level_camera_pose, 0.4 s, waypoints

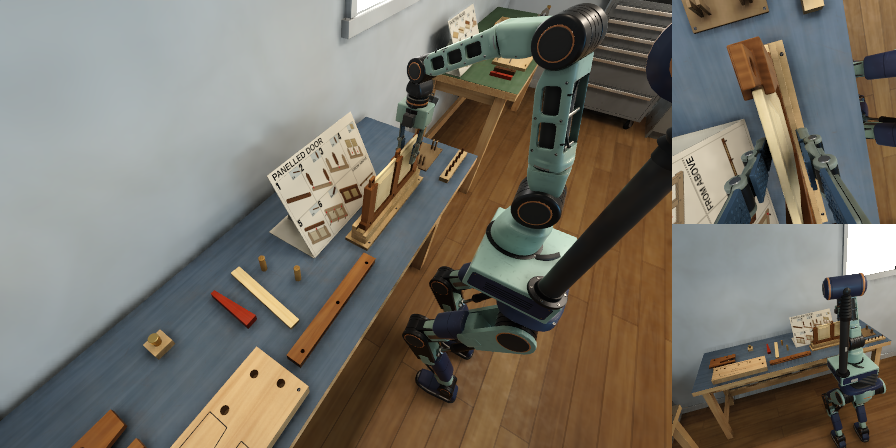R 243 649 894, 1 100 -2, 83 -2 -56, 32. Base. Camera 835, 1 74 67, 100 -1 0
R561662473501600498583498444032 B500500500

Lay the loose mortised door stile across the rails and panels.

R559645472501600498583498445042
